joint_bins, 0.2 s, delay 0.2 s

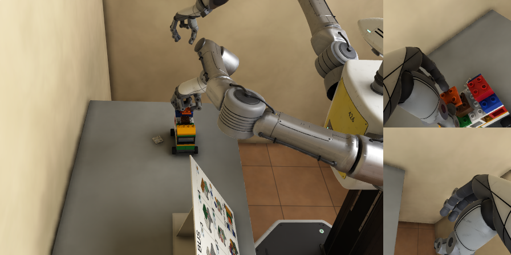R joints 109 103 -103 100 -98 65 -131, 569 -515 287, 0 0 -100, 88 -47 0, 37, tips 14 24 134, 26 77 135, 7 77 135, -11 43 71. L joints 103 5 -78 71 -116 85 -88, 563 -243 163, 0 0 -100, -100 -5 0, 13, tips 16 -30 123, 19 -71 124, 7 -49 67, -12 -46 60. Torso joints 616. Base. Camera 642 878 1076, -7 -75 -66, -100 4 6

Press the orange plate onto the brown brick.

128 128 128 128 128 128 128 90 128 128 128 128 128 128 128 128 128 128 128 128 128 128 128 128 127 128 129 0 128 128 128 128 128 128 128 128 128 128 128 128 128 128 128 128
